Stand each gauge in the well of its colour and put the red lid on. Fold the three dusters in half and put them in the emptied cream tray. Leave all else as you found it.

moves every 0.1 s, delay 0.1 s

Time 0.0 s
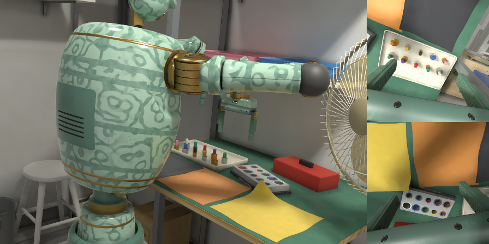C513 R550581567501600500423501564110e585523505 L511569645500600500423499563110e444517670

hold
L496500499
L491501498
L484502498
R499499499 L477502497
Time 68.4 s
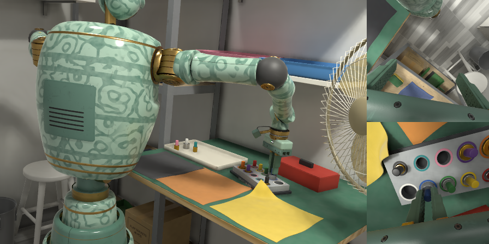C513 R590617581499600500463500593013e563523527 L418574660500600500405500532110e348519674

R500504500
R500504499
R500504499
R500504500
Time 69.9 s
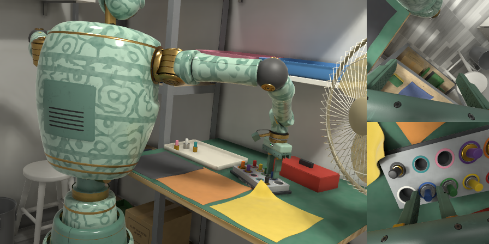C513 R590619581499600500463500593031e563523528 L418574660500600500405500532110e348519674

hold
R500496500
R500490500
R500486500
R499485499
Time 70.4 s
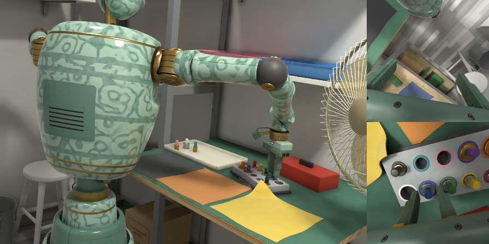C513 R590616581499600500463500593031e563522526 L418574660500600500405500532110e348519674

R499488499
hold
R500499500
hold
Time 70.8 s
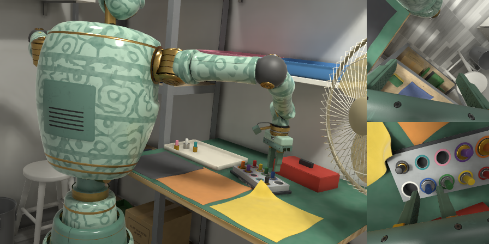C513 R590613580499600500463500593031e562521525 L418574660500600500405500532110e348519674

hold
R500496500
R499490501
R494490507500499500500
R487494517500498500500
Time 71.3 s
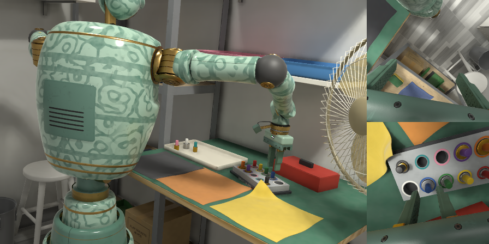C513 R589610581500600500463500593031e562521525 L418574660500600500405500532110e348519674

R481497526500497500500
R477499532500496500500
R475499535500496500500
R474499535500496500500
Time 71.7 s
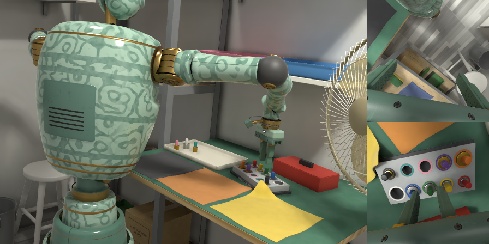C513 R581609592500600500459500591031e565523531 L418574660500600500405500532110e348519674

R474499535500496500500
R474500535500496500500
R474500536500496500500
R474499536500496500500
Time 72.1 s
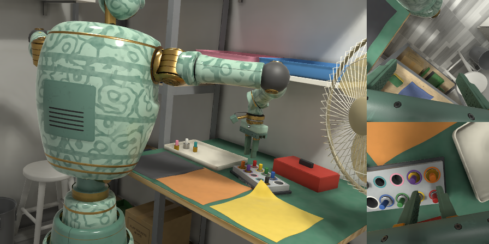C513 R569609607500600500454500589031e569529542 L418574660500600500405500532110e348519674

R474499535500496500500
R474499535501496500500
R474499535501496500500e505510536
R474499535500496500500
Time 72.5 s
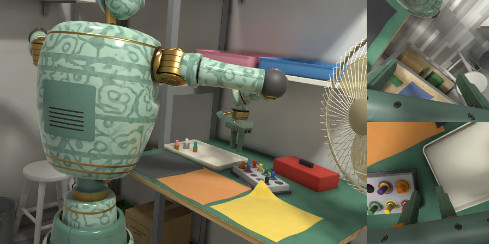C513 R558609623500600500449500586031e572534557 L418574660500600500405500532110e348519674

R474499536500496500500
R474500535500496501500
R475499535500496500500
R475499535500496500500
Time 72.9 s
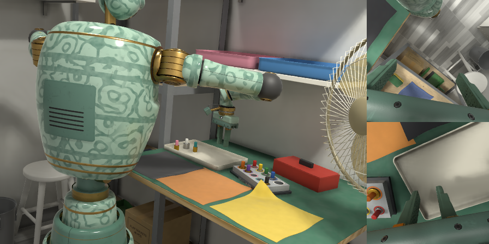C513 R546609638500600500444500583031e571539575 L418574660500600500405499532110e348519674

R474500535501496500500
R474499535501496500500
R474499536500496500500
R474499535500496500500
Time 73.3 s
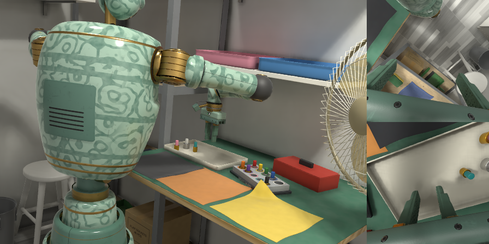C513 R535609653500600500439500579031e566541592 L418574660500600500405499532110e348519674

R476503533501496500500
R479507529501497500500
R485515520501498500500
R493523510
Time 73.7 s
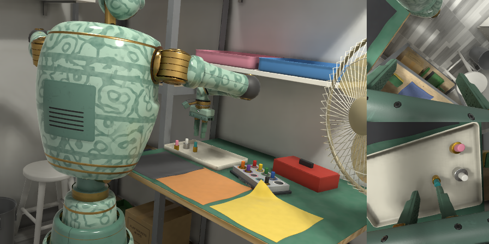C513 R525612666500600500435500576031e558544605 L418574660500600500405500532110e348519674

R498524503
R500520500
R500512500
R500505499500500500500
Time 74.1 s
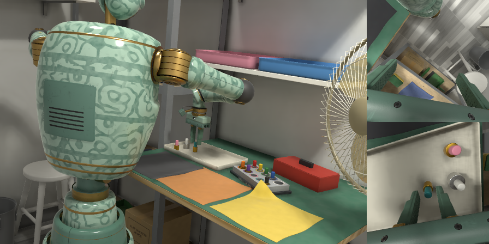C513 R524621667500600500435500576031e556549606 L418574660500600500405500532110e348519674

hold
hold
R500499500500500500469
hold
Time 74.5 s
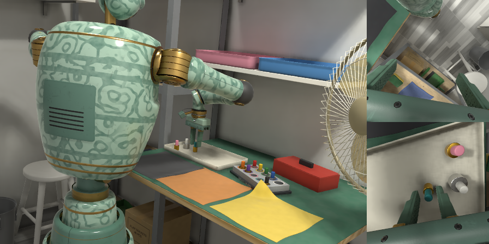C513 R524622667500600500434500576031e556549606 L418574660500600500405500532110e348519674

hold
hold
hold
hold
R500493499
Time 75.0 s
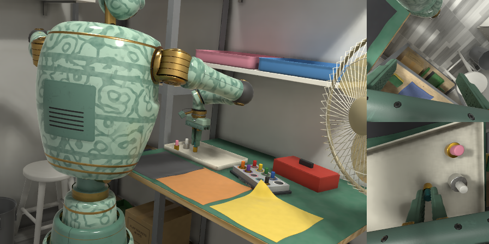C513 R524622668500600500434500576013e556549606 L418574660500600500405500532110e348519674

R500486498
R503482494
R507482488500501500500
R512486477500503500500
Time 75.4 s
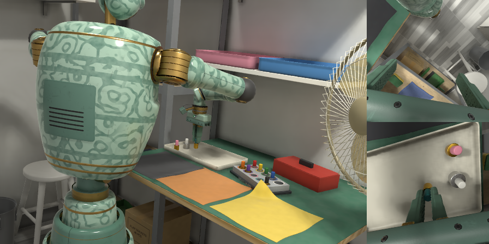C513 R525615665500600500435500576013e559545603 L418574660500600500405500532110e348519674

R517490467500504500500
R520492462500504500500
R521493462499504500500
R520494463499504500500
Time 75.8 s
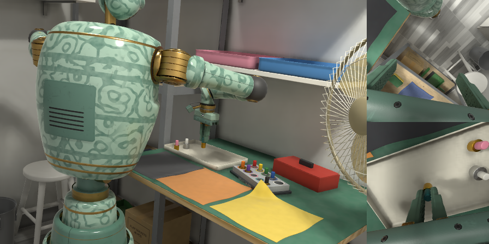C513 R534612650500600501440500580013e567542588 L418574660500600500405500532110e348519674

R520494463499504500500
R520493462500504500500
R520493462500504500500
R520494462499504501500
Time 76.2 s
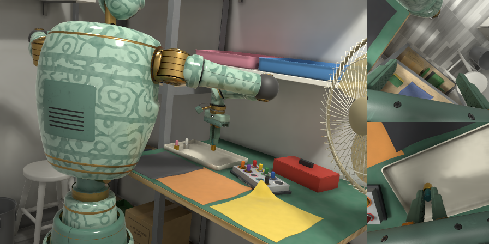C513 R543609635500600501444499583013e571538570 L418574660500600500405500532110e348519674

R520494463499504501500
R521494463500504500500
R520494463500504500500
R520496463500503500500
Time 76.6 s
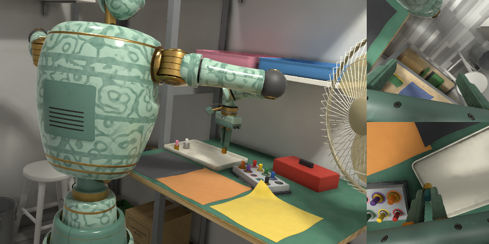C513 R552606619499600501449499586013e571532552 L418574660500600500405500532110e348519674

R520499462500504500500
R521500462500504499500
R521500462499504500500
R520500463499504500500
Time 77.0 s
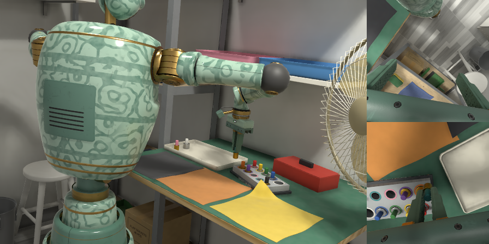C513 R561606603500600500454499589013e567526536 L418574660500600500405500532110e348519674

R520500463500504500500
R521500462500504500500
R521499462500504499500
R520499463500504499500
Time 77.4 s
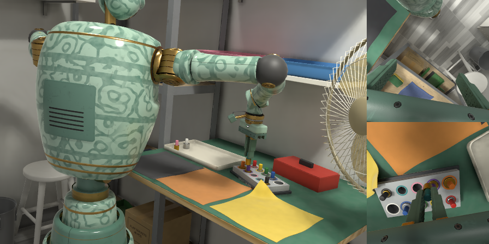C513 R570606589500600500459499591013e563521526 L418574660500600500405500532110e348519674

R519501465499504500500e485493480
R514509474499503500500
R509516485
R504518494
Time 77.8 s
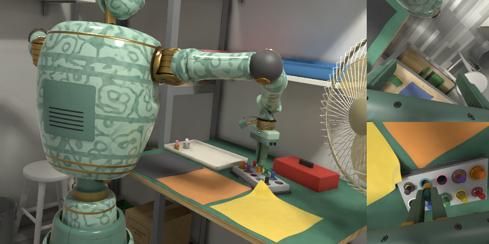C513 R577610576500600500463500593013e557518518 L418574660500600500405500532110e348519674

R501515499
R499508500
hold
hold
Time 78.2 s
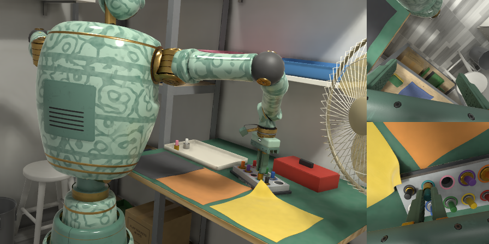C513 R577614576500600500463500593013e558519520 L418574660500600500405500532110e348519674

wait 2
R501500500
R501501501
R500502501
R500503500
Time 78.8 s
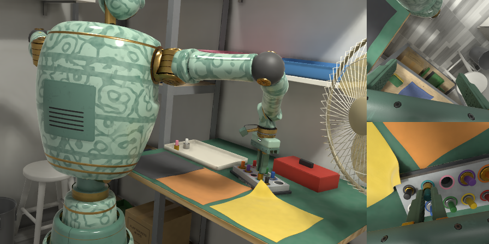C513 R578615576500600500463500593013e559519520 L418574660500600500405500532110e348519674

R500504499
R500505499
R500505500
R499504500
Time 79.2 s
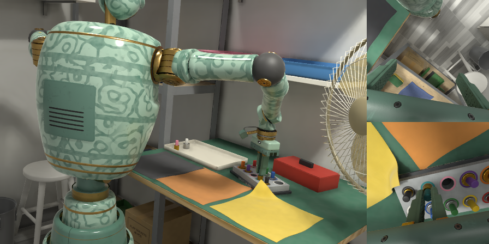C513 R578617576500600500463500593013e559520521 L418574660500600500405500532110e348519674

R499504499
R500505499501500500500
R500505500
R499504500
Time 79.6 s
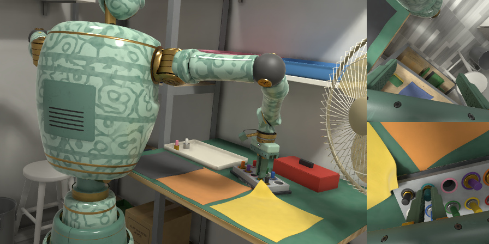C513 R578619576500600500463500593013e560520522 L418574660500600500405500532110e348519674

hold
R500499500
hold
hold
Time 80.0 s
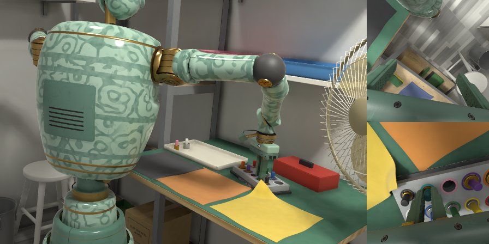C513 R578619576500600500463500593013e560520522 L419574660500600500405500532110e348519674

hold
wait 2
R499500499500500500518
hold
hold
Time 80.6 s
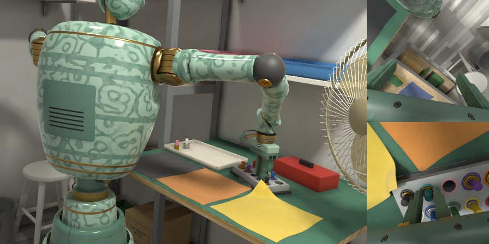C513 R577619576500600500463500593031e560520522 L418574660500600500405500532110e348519674

hold
R500497500
R500491500
R500486500
R500485499
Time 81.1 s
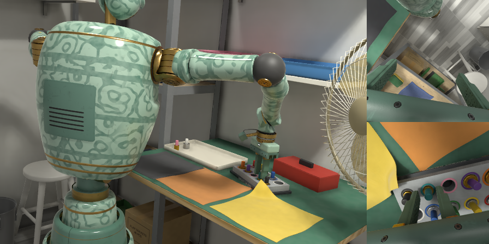C513 R578617576500600500463500593031e559519521 L418574660500600500405500532110e348519674

R500488499
hold
R500498500
hold
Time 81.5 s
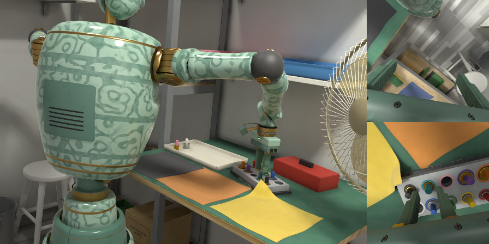C513 R578613576500600500463500593031e558518519 L418574660500600500405500532110e348519674

hold
R499494500
R498489503
R492491511500499500500
